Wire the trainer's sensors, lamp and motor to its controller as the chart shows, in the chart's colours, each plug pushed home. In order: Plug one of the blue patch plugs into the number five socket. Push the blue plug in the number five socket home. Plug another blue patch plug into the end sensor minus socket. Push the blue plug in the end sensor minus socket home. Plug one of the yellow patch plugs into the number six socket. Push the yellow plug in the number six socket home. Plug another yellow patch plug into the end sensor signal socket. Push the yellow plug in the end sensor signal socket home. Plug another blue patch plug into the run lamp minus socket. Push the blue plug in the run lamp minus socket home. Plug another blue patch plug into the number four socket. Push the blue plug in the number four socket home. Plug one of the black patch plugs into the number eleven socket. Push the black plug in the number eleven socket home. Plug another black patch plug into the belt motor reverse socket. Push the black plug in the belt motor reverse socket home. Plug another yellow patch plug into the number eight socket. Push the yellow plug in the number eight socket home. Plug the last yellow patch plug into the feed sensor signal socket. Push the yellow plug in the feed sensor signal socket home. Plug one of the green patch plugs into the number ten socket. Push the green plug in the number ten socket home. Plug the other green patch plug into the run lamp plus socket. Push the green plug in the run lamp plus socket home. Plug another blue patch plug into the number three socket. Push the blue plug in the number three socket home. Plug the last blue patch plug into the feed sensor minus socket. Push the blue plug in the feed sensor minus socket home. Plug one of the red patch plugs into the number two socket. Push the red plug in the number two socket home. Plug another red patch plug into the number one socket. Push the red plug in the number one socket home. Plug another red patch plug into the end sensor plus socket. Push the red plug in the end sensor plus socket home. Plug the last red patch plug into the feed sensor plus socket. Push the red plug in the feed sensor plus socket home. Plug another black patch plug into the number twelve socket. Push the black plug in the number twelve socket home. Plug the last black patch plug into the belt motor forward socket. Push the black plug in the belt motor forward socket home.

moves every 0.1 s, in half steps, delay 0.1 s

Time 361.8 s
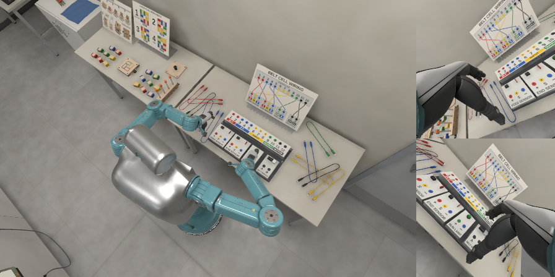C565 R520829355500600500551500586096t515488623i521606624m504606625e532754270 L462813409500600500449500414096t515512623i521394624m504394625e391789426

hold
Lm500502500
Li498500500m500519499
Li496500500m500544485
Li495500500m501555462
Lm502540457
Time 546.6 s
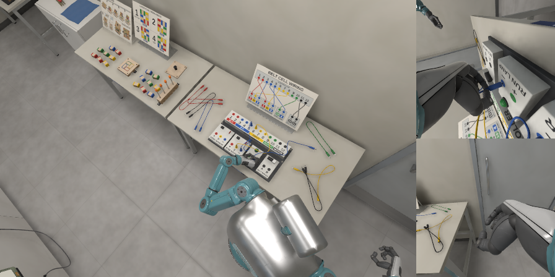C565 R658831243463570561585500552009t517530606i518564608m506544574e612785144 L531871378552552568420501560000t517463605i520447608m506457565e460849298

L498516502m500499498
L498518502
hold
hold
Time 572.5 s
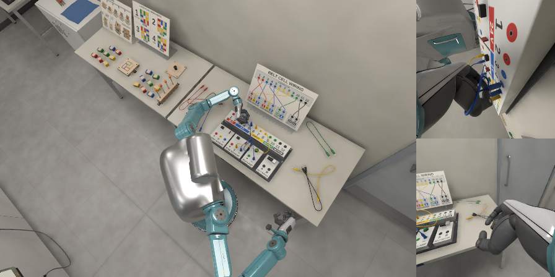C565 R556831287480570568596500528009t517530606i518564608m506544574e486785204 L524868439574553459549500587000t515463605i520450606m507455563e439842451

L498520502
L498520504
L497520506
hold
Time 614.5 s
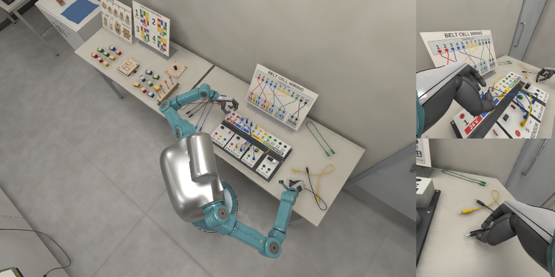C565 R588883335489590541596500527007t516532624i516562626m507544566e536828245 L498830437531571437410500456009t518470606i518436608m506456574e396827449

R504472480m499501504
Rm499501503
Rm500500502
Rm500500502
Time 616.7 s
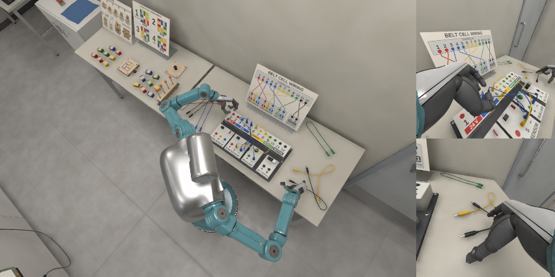C565 R588878332489591541596500527072t515487623i515606624m506543574e536825242 L498830437531571437410500456009t518470606i518436608m506456574e396827449

B502480517
B503470525
L502500496500500500500 B504460533
B506452540
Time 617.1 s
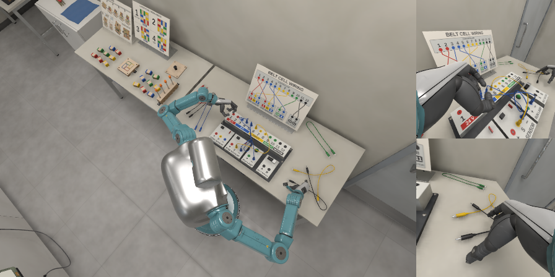C565 R593878332486591540594500534072t515487623i515606624m506543574e548825238 L496830430536571439413500450009t518470606i518436608m506456574e393827434

B507446546
B507441550
L500500500 B508437553
B509435555
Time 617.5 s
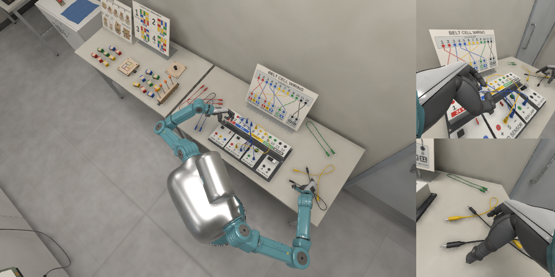C565 R604878333480591537588500548072t515487623i515606624m506543574e573825233 L493830415544571445422500437009t518470606i518436608m506456574e390827403

B509435555
B508436554
B507439551
B507444547
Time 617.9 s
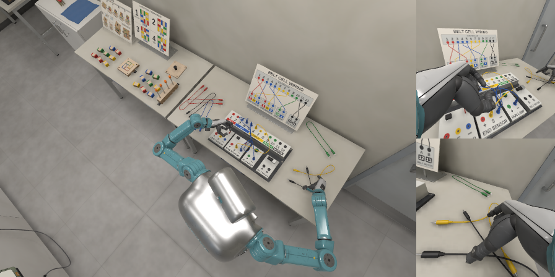C565 R616878335474591533578500562072t515487623i515606624m506543574e602825231 L492830398553571453434500425009t518470606i518436608m506456574e393827369

B506451542
B505458536
B504467528
B502477520
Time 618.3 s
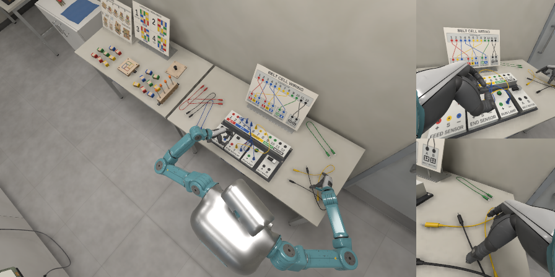C565 R622878338470591530572500570072t515487623i515606624m506543574e617825233 L493830387557571459442500419009t518470606i518436608m506456574e397827351

B501487511
hold
hold
hold
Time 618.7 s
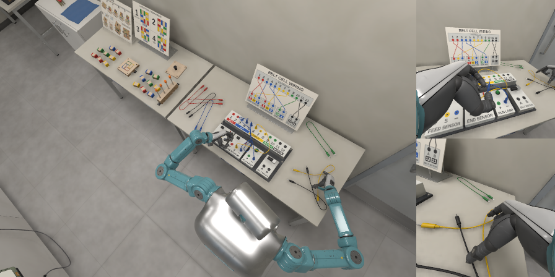C565 R624878339470591530570500572072t515487623i515606624m506543574e624825234 L494830384558571461444500417009t518470606i518436608m506456574e399827343

hold
hold
R479502491499492508500t500510501i500496501
R454506484500484516500t500515502i500490502
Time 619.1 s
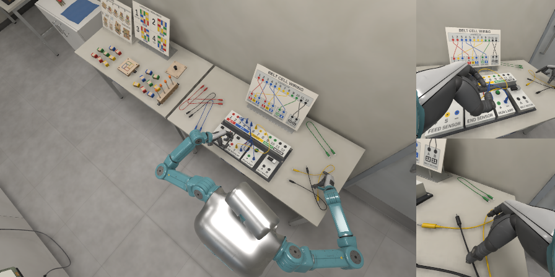C565 R622878338467590529568501573069t515490623i515605624m506543574e624824234 L494830385558571461444500417009t518470606i518436608m506456574e399827343

R434510478507478525500t500515499i500489501
R420514476516476532500t500512493i500487497
R416516482524480531500t500512485i500488491
R421518487529488528500t500510485i500488484
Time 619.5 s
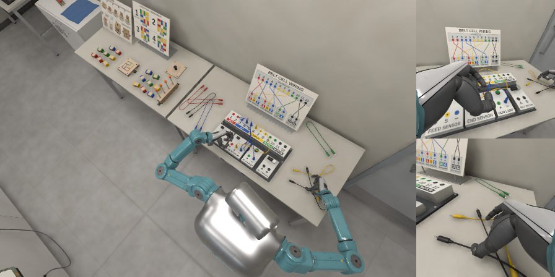C565 R608880334448580529556506582044t516507620i515589624m506543574e624825229 L494830385558571461444500417009t518470606i518436608m506456574e399827343

R436522494526494521500t501510489i501489486
R456526499518496514500t501512495i501490492
R476520501509498507500i501490497
Rt501510499i501490499
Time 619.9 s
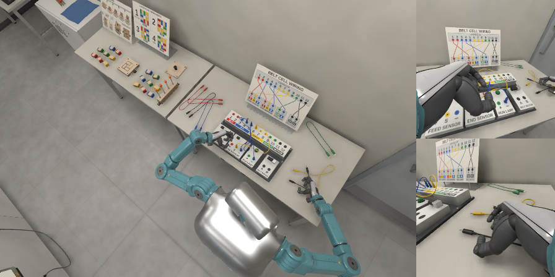C565 R596885333436567538552500586020t517523607i517572608m506543574e620831225 L494830385558571461444500417009t518470606i518436608m506456574e399827343

Rt500500499i500499499
Rt500501499i501496498m500500498
Rt500497500i501496500m500500501
Rt500502501i500496501m500500501
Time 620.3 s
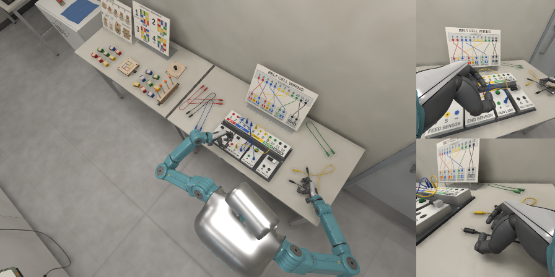C565 R595885333436567539552500586014t517525606i518566607m506543573e620831225 L494830385558571461444500417009t518470606i518436608m506456574e399827343

Rt501503500i500498501
Rt501504500
Rt500501499i500498499
R494500503t500499500i500499500
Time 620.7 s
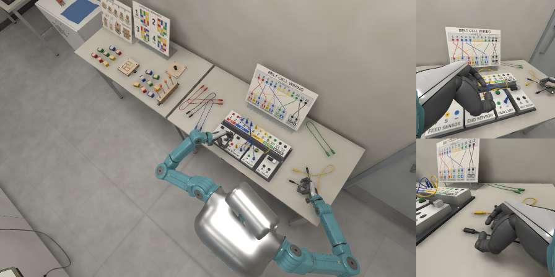C565 R595885333436567539552500586011t518528606i518565608m506543574e620831225 L494830385558571461444500417009t518470606i518436608m506456574e399827343

R478504516500498500500t500501500i500498500
R460510528500496500500t500507498i501494498m500500498
R458516531500496500500t500502500i500501500m500501500
R463520524500496500500i500502501m500500501
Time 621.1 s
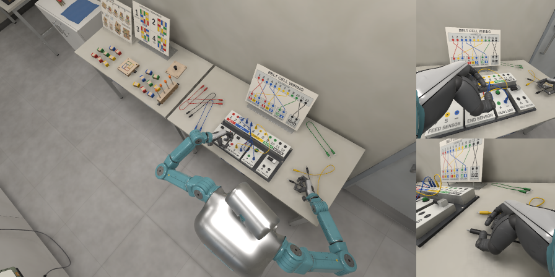C565 R589887338435567537550500587005t517532605i518561607m506543573e618836230 L494830385558571461444500417009t518470606i518436608m506456574e399827343

R476524515
R487524509
R496518503
R498512500
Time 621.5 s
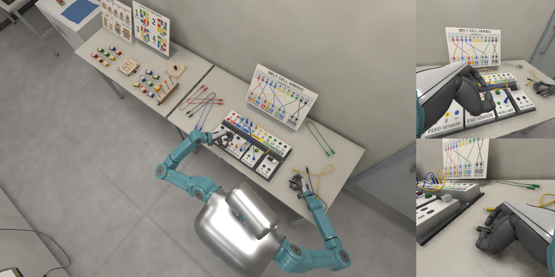C565 R585891340435567537549500587009t517530606i518564608m506543574e616839232 L494830385558571461444500417009t518470606i518436608m506456574e399827343

hold
R500506498498500500500
Rt500500501i499500500
hold
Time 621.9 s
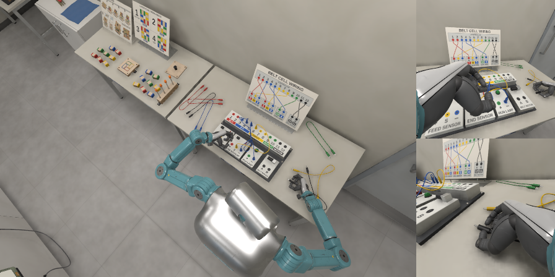C565 R585891340435567537549500587009t518530606i518564608m506543575e616840232 L494830384558571461444500417009t518470606i518436608m506456574e399827343

hold
Rt500505500i501495500
hold
hold
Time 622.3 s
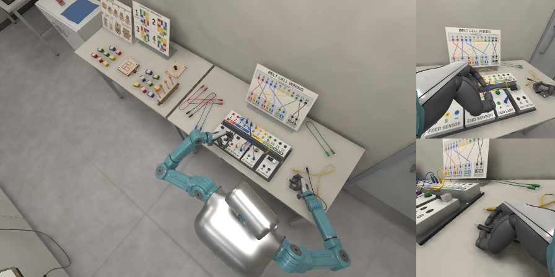C565 R585891340435567537549500587006t518532607i518562608m506543575e616840232 L494830384558571461444500417009t518470606i518436608m506456574e399827343

Rt499498500i500498500
Rt499500499i500498499m500500499
Rt499502498i500496498m500500497
Rt500505497i501495497
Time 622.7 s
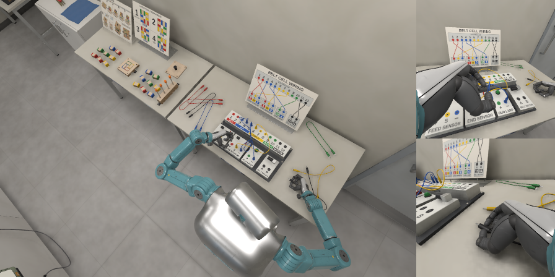C565 R585891340435567537549500587004t518532606i518559607m506544574e616840232 L494830385558571461444500417009t518470606i518436608m506456574e399827343

Rm500500497
R498506498t500506498i501495498m500500497
Rm500500497
Rm500500497
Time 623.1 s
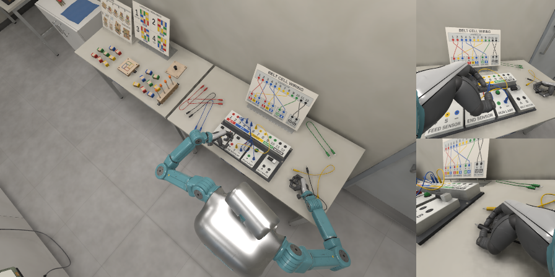C565 R585891340436567537549499587003t518533606i519558607m506545570e616840232 L494830384558571461444500417009t518470606i518436608m506456574e399827343

Rt500505498m500500497
Rm500500497
R498502500t500506497i501494497m500500497
R498480502498498498500t500509496i501492496m500500497
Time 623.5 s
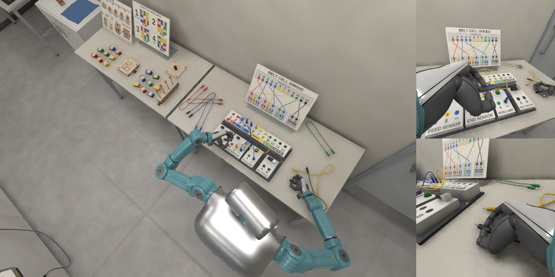C565 R585891340435567536549500587003t518534606i519558607m506545567e616840232 L494830384558571461444500417009t518470606i518436608m506456574e399827343

R497454508499496494500m500500497
R496432532498492480500m500500497e515480528
R491424557494486463500t501506498i501493497
R489426577494480453500t501507497i502492496
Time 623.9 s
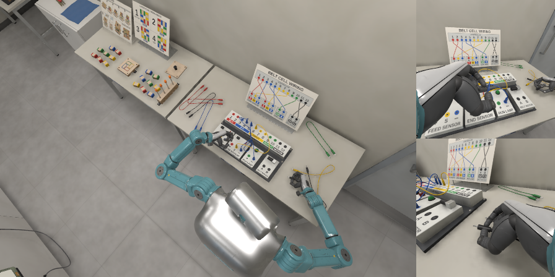C565 R584879346444577531543495590001t518535605i518557607m506545563e618836239 L494830384558571461444500417009t518470606i518436608m506456574e399827343

R488434583492478451500t501504499i501495498
R486446581492476449500t501503499i501496498
R485456577492476447500t500504498i500495497
R485464573494476447500i500496498
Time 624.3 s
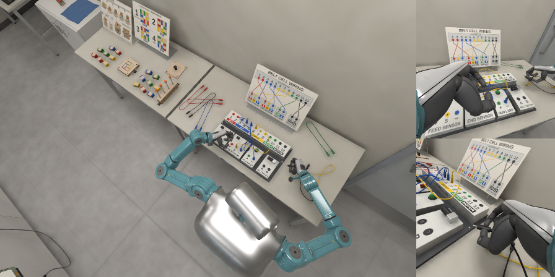C565 R583868363472594520524487596001t518535606i519557608m506545563e617829261 L494830385558571461444500417009t518470606i518436608m506456574e399827343

R486470569494476449500i501495497
R484478565496478447500t501505498i501494497
R483482560496478447500t501507497i501493496
R483486558498478447500e461458574
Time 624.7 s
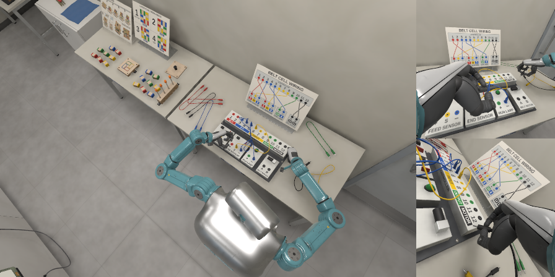C565 R580863376506599515501485599001t517535606i518557608m506545563e610821280 L494830385558571461444500417009t518470606i518436608m506456574e399827343

R485490557498478447500t501509496i502491495
R483494554498478447500
R481498554498478447500t501510496i502490495
R483506554498478447500
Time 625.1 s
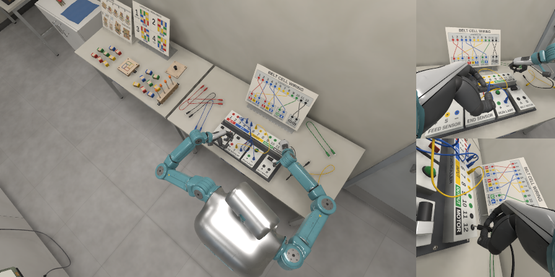C565 R578862388540590517480490598001t517535606i519557608m506545563e600814293 L494830385558571461444500417009t518470606i518436608m506456574e399827343

R484512552500478448500
R484520546500480452500e437516535
R487526539501482458500e441532523
R491530527500486468500e452536514
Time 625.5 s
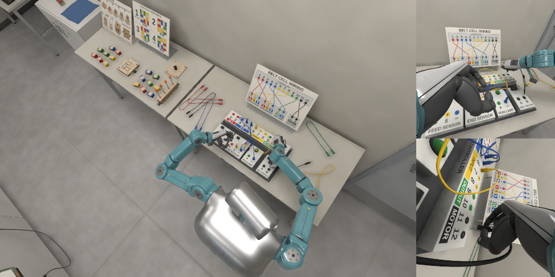C565 R576865398566571525465500594001t517535606i519557608m506545563e587816301 L494830385558571461444500417009t518470606i518436608m506456574e399827343

R494526515499490478500
R497518508499494488500t502508496i502491495
Rt501505497i501494496
Rt501504498i500495497
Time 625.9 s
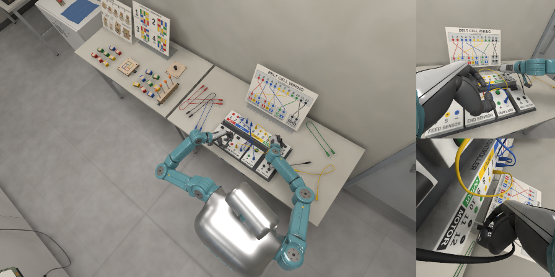C565 R576868401572563528460505592001t518535606i519557608m506545563e582819302 L494830385558571461444500417009t518470606i518436608m506456574e399827343

Ri500495497
hold
hold
R500498498505508511500
